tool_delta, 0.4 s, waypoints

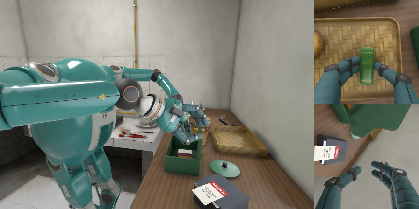R 122 167 422, 81 48 33, 27 -81 52, 22, tips 0 -20 146, 12 19 147, -12 19 147. L 193 410 931, 27 95 -15, -46 0 -89, 29, tips 0 24 145, 12 -22 147, -12 -22 147. Base. Camera 436, 0 22 98, 100 0 0

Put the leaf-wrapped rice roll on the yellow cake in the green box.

R499500500500499500499i500500500m500500500 L504501487500500500486t500497499i500502499m500503500 B500500500
